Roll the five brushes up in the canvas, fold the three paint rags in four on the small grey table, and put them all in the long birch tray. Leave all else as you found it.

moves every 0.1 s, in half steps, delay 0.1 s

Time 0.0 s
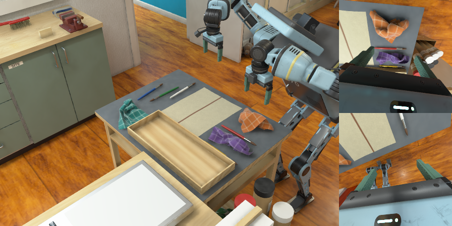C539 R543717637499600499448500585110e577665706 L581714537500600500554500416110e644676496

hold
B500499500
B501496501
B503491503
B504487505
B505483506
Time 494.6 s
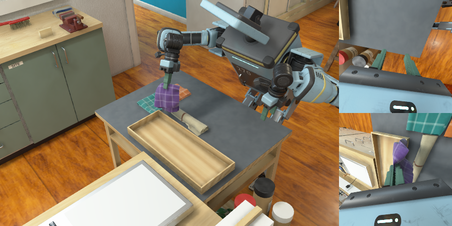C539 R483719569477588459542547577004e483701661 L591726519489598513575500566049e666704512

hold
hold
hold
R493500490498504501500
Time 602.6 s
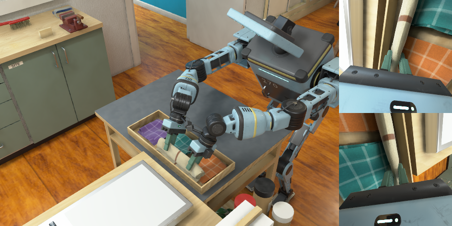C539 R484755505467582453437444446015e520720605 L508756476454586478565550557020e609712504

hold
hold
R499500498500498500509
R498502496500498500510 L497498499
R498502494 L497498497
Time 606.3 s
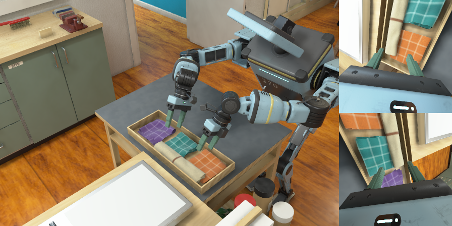C539 R491735521470584455436447444064e512711620 L524735483456588480566547559063e624700492

R509490596509500490500 L584488507506500493500
R509490601509498490500 L587486506508500492500e569484468
R507490606509500490500 L591488504507500491500e570484471
R506490609509500490504 L592488506507500491504e569494474
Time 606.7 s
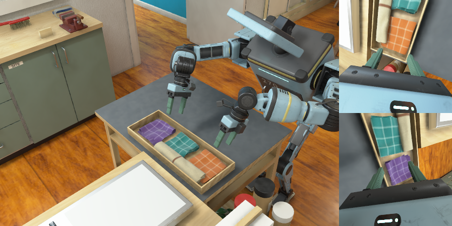C539 R493732542476588460433455442067e507712636 L542732485460590484568541561067e639698484

R504492609510500489500 L592490506509502490500e568500477
R504492609510500489500 L593490503509502490500
R503490608510500489500 L592490501507500491500
R503492608510500489504 L590490502507500491503
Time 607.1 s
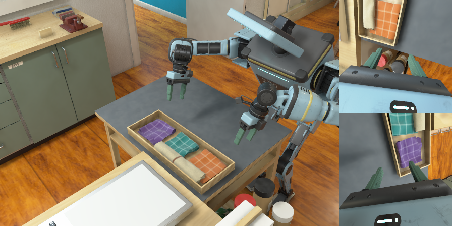C539 R494730565482592465430463439071e505712655 L562730487466593489571533562071e654697479

R504492603509498490500 L586490502508500492500
R501492598509500490500 L583492501508500492500
R501494593509500490500e518490571 L579492501507500491500
R502494584507500491503e520492566 L572492501507500491504
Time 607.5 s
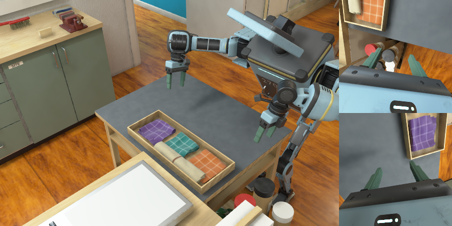C539 R494728588488595472428472437075e507712672 L582728487471596493573526564074e669698477

R501492578508500492500 L564494502506500493500
R501494567508500492500 L557494501504500494500
R502496556504500494500 L548496501504500494500
R502496545505500496500 L538496501505500496500
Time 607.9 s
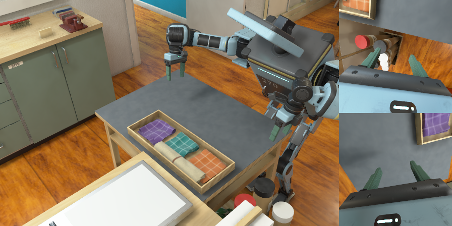C539 R494727605494597476426480436078e511711684 L596727488476597497574520565078e680699477

R500498526 L520496500
R499500507502500499503 L506498499
hold
hold
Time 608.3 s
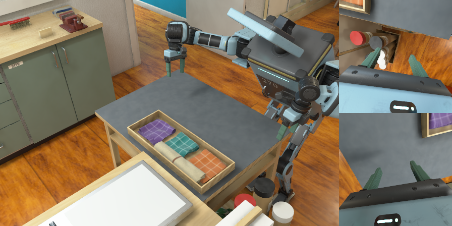C539 R494726611496598478426482435081e513711688 L601726489478597499574518565078e684700477

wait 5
R498500501
hold
hold
hold
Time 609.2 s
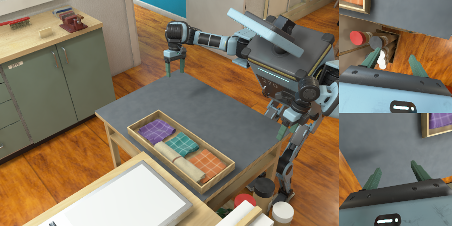C539 R494726611496598479426483435081e513711688 L601726488478597499574517565078e684700477

hold
hold
hold
hold
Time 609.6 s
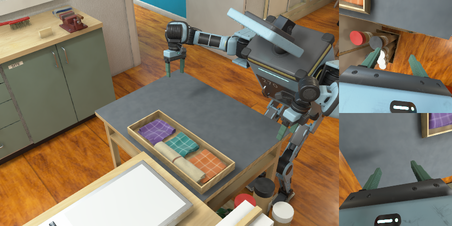C539 R494726611496598479426483435081e513711688 L601726488478597499574517565078e684700477

hold
hold
hold
hold
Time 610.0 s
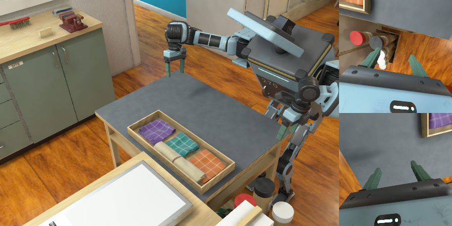C539 R494726611496598479426483435081e513711688 L601726488478597499574517565078e684700477

done
